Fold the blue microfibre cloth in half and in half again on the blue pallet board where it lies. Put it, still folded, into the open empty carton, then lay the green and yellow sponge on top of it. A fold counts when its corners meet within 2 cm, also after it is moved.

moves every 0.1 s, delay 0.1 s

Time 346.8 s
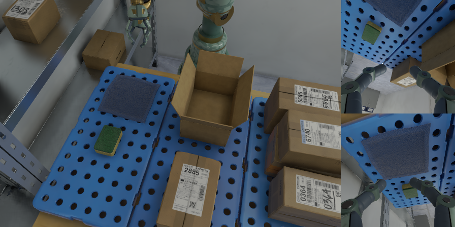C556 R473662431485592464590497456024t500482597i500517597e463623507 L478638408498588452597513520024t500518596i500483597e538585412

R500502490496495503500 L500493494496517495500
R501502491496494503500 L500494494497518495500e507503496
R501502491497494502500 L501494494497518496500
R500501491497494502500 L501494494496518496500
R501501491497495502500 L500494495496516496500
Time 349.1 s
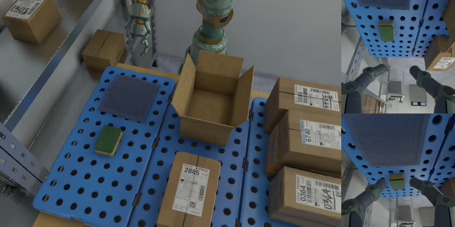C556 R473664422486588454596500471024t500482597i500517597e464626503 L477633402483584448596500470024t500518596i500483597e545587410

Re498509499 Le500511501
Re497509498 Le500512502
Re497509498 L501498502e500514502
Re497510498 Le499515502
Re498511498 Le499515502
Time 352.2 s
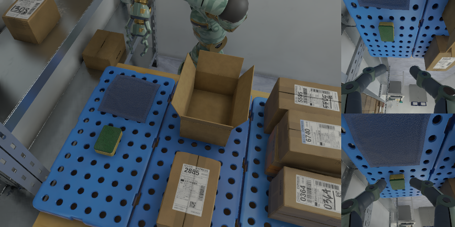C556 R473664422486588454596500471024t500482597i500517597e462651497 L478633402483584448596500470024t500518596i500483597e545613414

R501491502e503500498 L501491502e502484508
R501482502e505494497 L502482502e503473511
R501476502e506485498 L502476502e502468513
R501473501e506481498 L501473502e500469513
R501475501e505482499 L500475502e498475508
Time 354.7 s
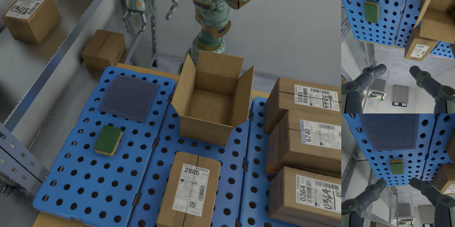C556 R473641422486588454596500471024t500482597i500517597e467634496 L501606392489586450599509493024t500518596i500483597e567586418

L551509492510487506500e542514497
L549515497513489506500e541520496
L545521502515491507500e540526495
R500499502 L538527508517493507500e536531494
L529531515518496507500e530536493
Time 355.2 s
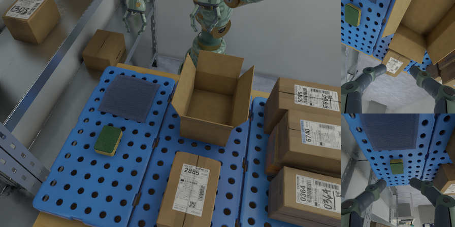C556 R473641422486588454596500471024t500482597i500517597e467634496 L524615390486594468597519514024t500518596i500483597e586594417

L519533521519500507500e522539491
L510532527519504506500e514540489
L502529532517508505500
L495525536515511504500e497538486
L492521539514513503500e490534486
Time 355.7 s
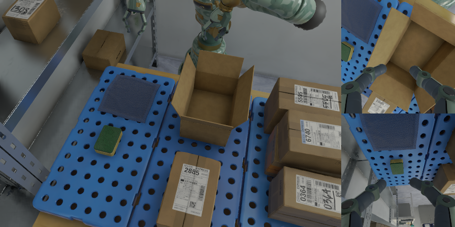C556 R473641422486588454596500471024t500482597i500517597e467634496 L530634406475597506596524514024t500518596i500483597e597620410

L491516540511515501500e484530486
L490511540508517500500e478526486
Re500499499 L492509538506517499500e476520487
L494506536503516499500e475515488
L496503532501515499500e475509490
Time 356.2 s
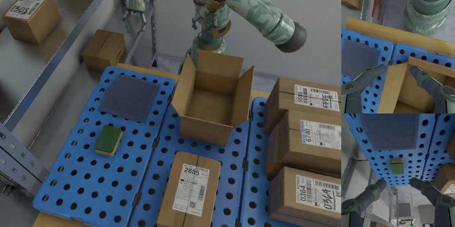C556 R473641422486588454596500471024t500482597i500517597e467633496 L526640425480594526597523490024t500518596i500483597e588631404

Re500499499 L498502527499514498500e478505492
L500502523498512498500e480501494
L501501518498509498500e484501495
L501500513499507498500e487499497
L501500508499504499500
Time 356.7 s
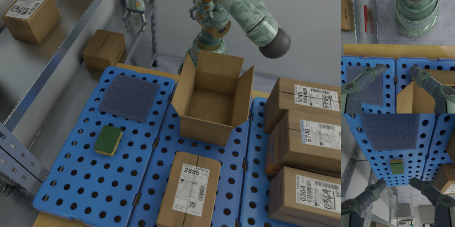C556 R473641422486588454596500471024t500482597i500517597e467633496 L525641438491596528593518467024t500518596i500483597e576633400

L501500504499502500500
hold
hold
R497507503 L491489484497499500500
R494515503 L482479466494499501500e481498496
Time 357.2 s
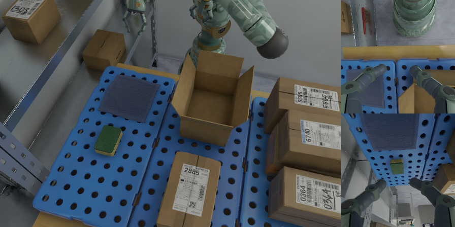C556 R473641422486588454596500471024t500482597i500517597e467633496 L525641438491596526592518465024t500518596i500483597e575633400

R492519503 L478476459493499501500e483488497
R493519504 L479475459493499501500
R493518504 L480475460493499501500e491473502
R493518504 L480476460493499501500e493467504
R493517504 L480475459493499501500e491466506
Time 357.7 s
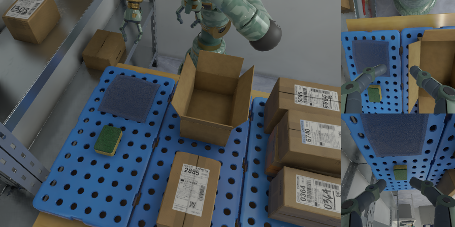C556 R468653423486588454596500471024t500482597i500517597e464641500 L512627412489599513592515465024t500518596i500483597e567621400

R493517504499500500500 L479477460492499501500e486468507
R492518504 L474487463491498501500e481473507
R493518503 L468498468490498501500e477481506
R493518503 L466515479490498501500e478493503
R492518504 L465531491489498502500e480503500
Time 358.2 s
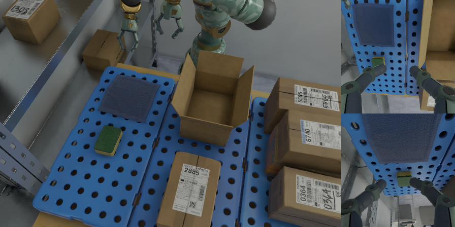C556 R464663425486587453596500471024t500482597i500517597e463647504 L496624394487599497593511466024t500518596i500483597e558609403

R493518504 L466539499489499502500e481507499
R493518504 L467540502490499501500e479510499
R493517503 L468541503491498501500e476514499
R493518503 L468541503491498501500
R493518503 L468541503491499501500
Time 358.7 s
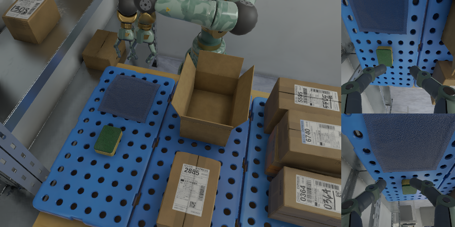C556 R460674426486587453596500471024t500482597i500517597e463652507 L477647393485596478594507467024t500518596i500483597e546615403

R493518504 L468540502490499502500
R493518504 L468540502490499502500
R493517504 L468541502491498501500
R493517503499500500500 L468541502491498501500
R493518503 L468540502490499501500
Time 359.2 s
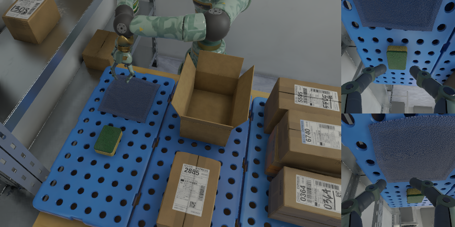C556 R456683427486587453596500471024t500482597i500517597e463656509 L461667393484591463595504468024t500518596i500483597e533622406

R492518504 L468540502490499501500e463522522
R492517504 L468540503491499502500e460524527
R490515504 L468540502491499502500
R489512504499500500500 L470537501491499501500
R493507503 L482522502494499501500
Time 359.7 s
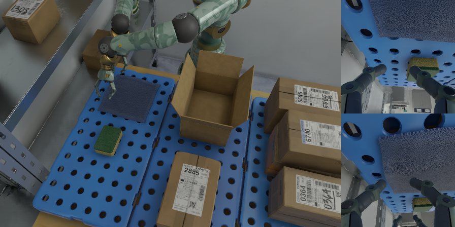C556 R450693428486587452596500471024t500482597i500517597e464661512 L441692394483582446595500470024t500518596i500483597e509639423

L496506502
hold
hold
hold
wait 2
L503498501
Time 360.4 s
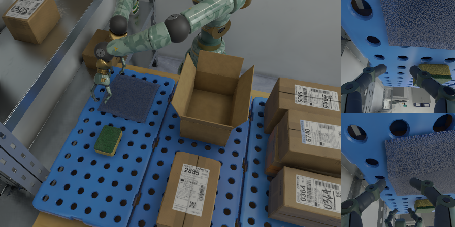C556 R449694429486587452596499471024t500482597i500517597e464661512 L439694394482581444596500470024t500518596i500483597e508641426

hold
hold
hold
hold
Le494494506
hold
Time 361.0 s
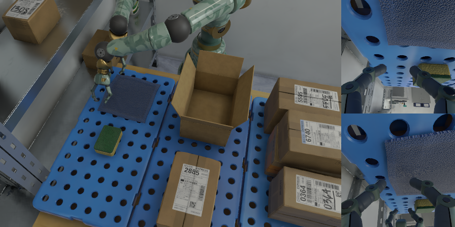C556 R450694428486587452596499471024t500482597i500517597e464661512 L439694394483581444595500470024t500518596i500483597e507639426

Le495492507
Le493491509
Le493492510
hold
Le496500506
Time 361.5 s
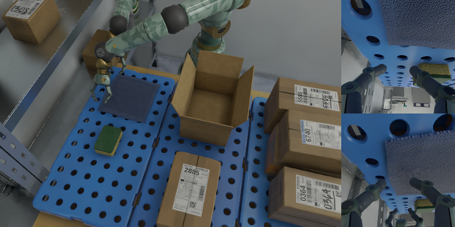C556 R450694429486587452596499471024t500482597i500517597e464661512 L439694394482581444596500470024t500518596i500483597e505634428

hold
hold
hold
R500501501 L502501501
R500513502 L500512502
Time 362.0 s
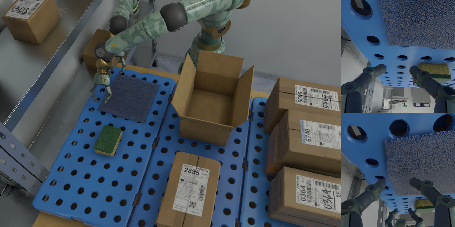C556 R449694429486587452596499470024t500482597i500517597e464661512 L439694394483581444596500470024t500518596i500483597e504634430

R500524504 L498523504
R500523503 L499523504e496535513
R500516502 L501516502e497530511
R501508501 L504508501e497518508
Le498507504
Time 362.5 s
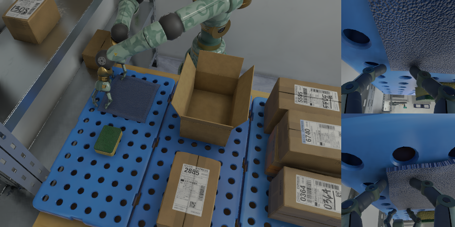C556 R449704429486586452596499471023t500482597i500516596e466665513 L438704394483581444596500471024t500517596i500483597e503645434

hold
hold
Rt500506500i500496501 L502500501500500500500t500496500i500505500
hold
Li500505500
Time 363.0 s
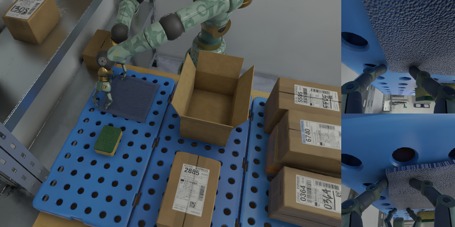C556 R449704429486586452596499471021t500484597i500516597e466665512 L438704394483581444596500471021t500516596i500484597e503647435

Rt500506500i500495500 L502499502500500500500t500496500i500505500
Rt500506500i500495500 Lt500496500i500505500
Rt500506500i500495500 Lt500496500i500505500
Rt500506500i500495500 Lt500496500i500505500
Rt500506499i500495500 Lt500496501i500506500
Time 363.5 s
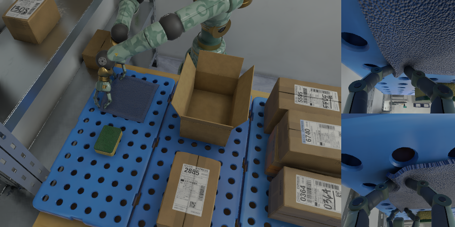C556 R449704429486586452596499471007t500493597i500511596e466665512 L438704394483581444596499471008t500510596i500492597e503647436

Rt500506499 Lt500496501i500506500
Rt500506499i500501500 Lt500495500i500506499
Rt500506500 Lt500494499i500507499
Lt500498499i500508499
Rt500504498i500494499
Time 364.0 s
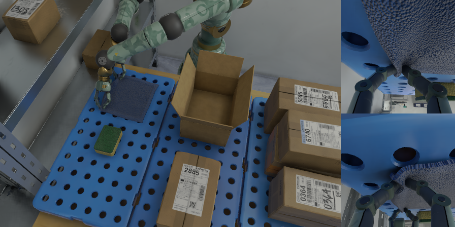C556 R449703429486586452596499470004t500498598i500513597e466665512 L438704395483581444596499471003t500509597i500495599e503647436

Rt500507495i500486496 Lt500494498i500508496
Rt500511492i500480492 Lt500489496i500514492
Lt500484493i500519488
Li500520488
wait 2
R503491501t500509495i500485494 L505490500t500487494i500518490
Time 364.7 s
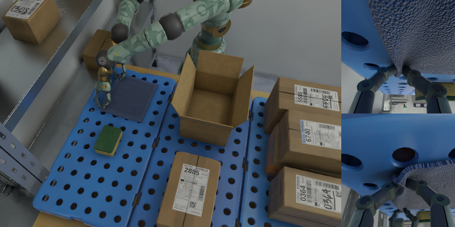C556 R449704429486586452596499471001t500499596i500511596e466665512 L438704394483581444596499471001t500508597i500496598e503647436

R506480500i500486495 L508480500t500488495i500516491
R512473497t500507496i500490496 L513473498t500490496i500513493e515474471
R517473497t500504498i500493498 L519472497t500493497i500510495e519477470
R524478494 L526477494e523479471
R529484493 L529484494e525485474
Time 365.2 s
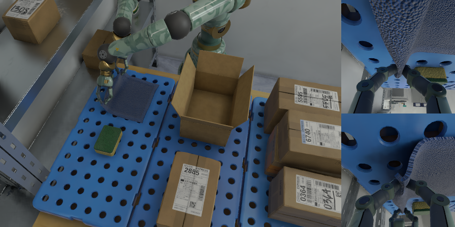C556 R453694428486587452596499470002t500498596i500511596e464662512 L443694393483581444596500471002t500508597i500495598e509635423

R520491496 L520492497e518496484
L508497500
hold
hold
hold
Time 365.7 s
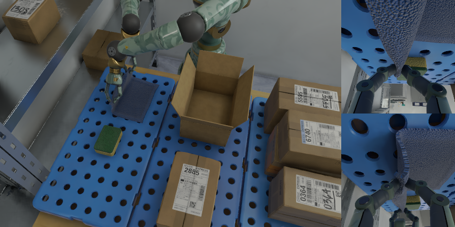C556 R461690426486587452596499471002t500498597i500511597e465661509 L451690391483581444596500471002t500508597i500495598e517631415

hold
L500499501
hold
L500500501
R501499501
hold
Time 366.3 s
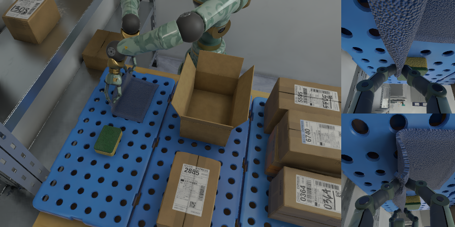C556 R461690426486587452596499471002t500498597i500511597e465661509 L450690391483581444596500471002t500508597i500495598e517631415

hold
R514500500498500501500 L515499500506500498500
R528501498497501501500 L529500497512500496500
R533503496497501501500 L533502494514500496500
R530507495 L531506494513501497500
R526511494498500501500 L528510494510501497500
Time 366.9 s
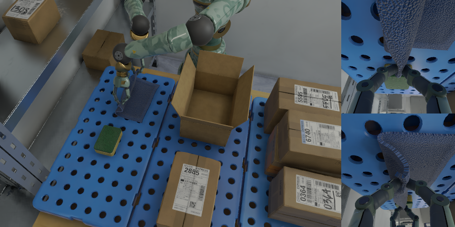C556 R470691424484585449595500470002t500498597i500511597e467664508 L460691389487589456596500470002t500508597i500495598e525630409

R523512495 L524512494507500498500
R519512496499500500500 L520512495504500499500
R516511497 L517512497
R513511498 L514511497
R511509498 L511509498e502500499
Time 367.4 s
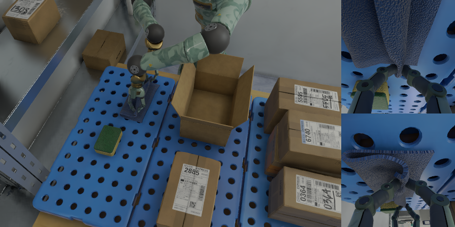C556 R483698421484584448595500470002t500498597i500511597e474669504 L472699385489594467595500469002t500508597i500495598e536633403

R506505499t500501499i500495499 L507504500t500496498i500506497
Rt500494500i500500499 L502500501t500502499i500498498
Rt500489500i500503500 Lt500506499i500492498
Rt500489500i500504500 Lt500506500i500491499
Lt500505500
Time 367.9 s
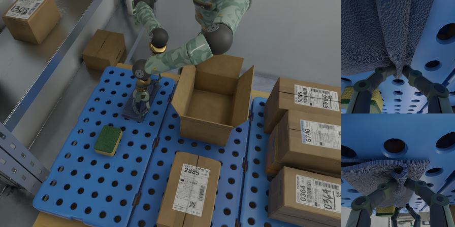C556 R485700420484584448595500470010t500490597i500511596e475670503 L475701384489594466595500470009t500511596i500492597e537632403

Rt500497500 Lt500502500i500496500
hold
hold
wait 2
R504493501 L504493501
R506486500 L507486500
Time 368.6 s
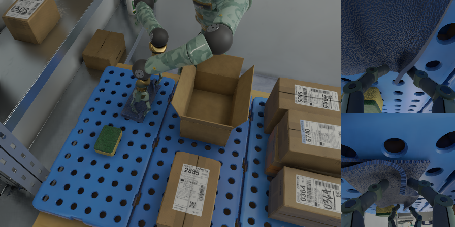C556 R485700420484584448595500470018t500485597i500514597e475670503 L475701385489594466595500470017t500514596i500486597e537632403

R506479500 L506479500
R503477503t500494500i500506500 L503476501500499500500t500506500i500494500
R501485516500499500500 L500484501502493501500t500507500i500493500
R500496531501499500500 L498494501503486502500
R499501538502498499500 L497498501503483502500i500496500
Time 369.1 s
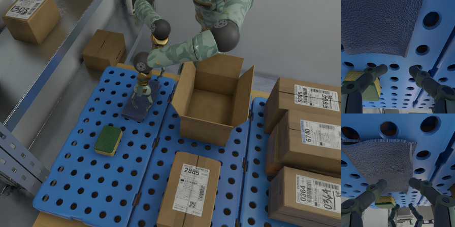C556 R487692422484584448595500470025t500481597i500517597e473667503 L477692384490594467596501474025t500518596i500483597e540628402

R499502538502498499500 L498499500504483502500
R500502537502498500500 L498500500504483502500t500501500
R501502535501498500500 L498499501504483502500
R500501522 L498499501504483502500
R500500508 L498499501504483502500
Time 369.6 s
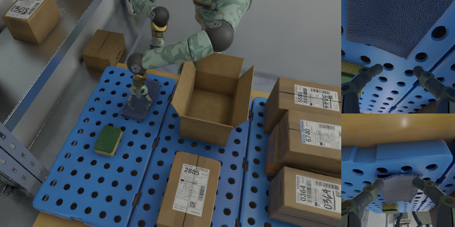C556 R487693443487585450596500474030t500479597i500520597e466671520 L475692384497596473599505509032t500522596i500479597e536630404

L498500500504483502500
L498500500504484503500
L498499501503484503500
L498499501503483502500
L498499501504483502500
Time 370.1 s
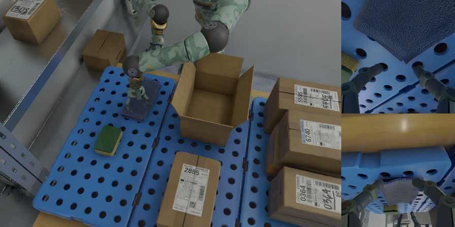C556 R486693443487586450596500474030t500479597i500520597e466671520 L473692383500598479592508538032t500522596i500479597e534632405

L498499500504483502500e491500505
L498499501504483502500
L498498501504483502500
L499499501504484502500
L499499501503484502500
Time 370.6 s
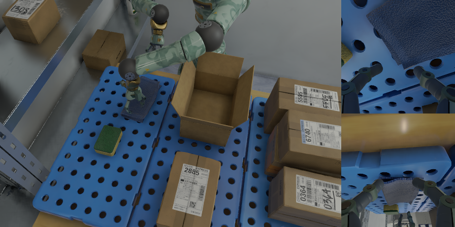C556 R486693443487585450596500474030t500479597i500520597e466671520 L472692383502599489573506568032t500522596i500479597e530633406

L498499500503483503500
L498499500504483503500
L498499501504483502500
L498499502504483502500
L499500501504484502500
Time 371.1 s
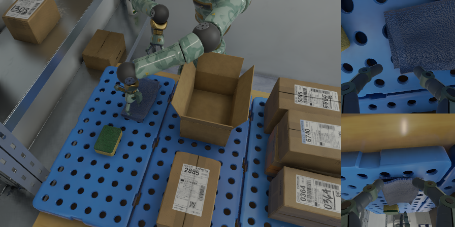C556 R486693443487585450596500474030t500479597i500520597e466671520 L470692383501600497547503588032t500522596i500479597e528635407

L499499501503485502500
L500499501502490501500
hold
hold
hold
